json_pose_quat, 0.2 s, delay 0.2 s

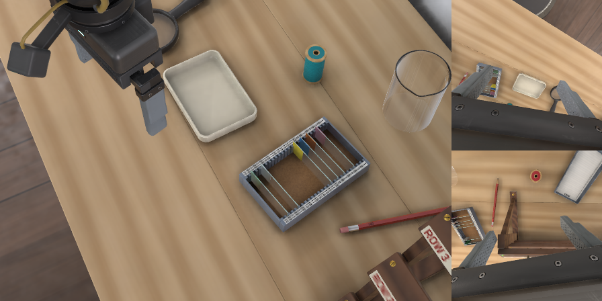R 574 -275 997, 0 0 -100, -1 -100 0, 110. L 373 96 1024, 0 1 -100, 0 100 1, 110. Camera 208 -283 1587, 31 38 -87, 76 -65 -2
{"right": {"position": [0.574, -0.275, 0.997], "rotation": [0.001, -1.000, 0.003, -0.001], "gripper": 0.110}, "left": {"position": [0.373, 0.096, 1.024], "rotation": [0.000, -0.001, 1.000, 0.003], "gripper": 0.110}}

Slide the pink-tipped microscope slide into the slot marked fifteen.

{"right": {"position": [0.575, -0.270, 0.997], "rotation": [-0.001, -1.000, 0.003, -0.001]}, "left": {"position": [0.385, 0.094, 1.022], "rotation": [0.000, -0.045, 0.999, 0.000], "gripper": 0.069}}
